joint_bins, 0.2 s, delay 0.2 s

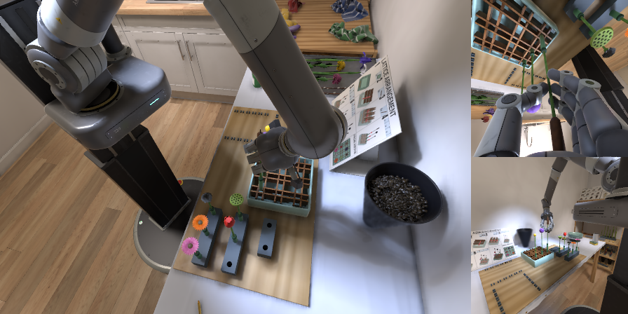R joints -18 46 -4 99 -1 78 101, 458 184 281, -52 14 -84, -49 -86 16, 1, tips 0 -13 176, 30 5 177, 0 11 179, -30 9 177. Torso joints 927. Base. Camera 682 -148 835, -42 42 -80, 79 60 -10

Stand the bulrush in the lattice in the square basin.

128 137 128 125 132 120 128 0 128 128 128 128 128 128 128 128 128 128 128 128 128 128 128 128
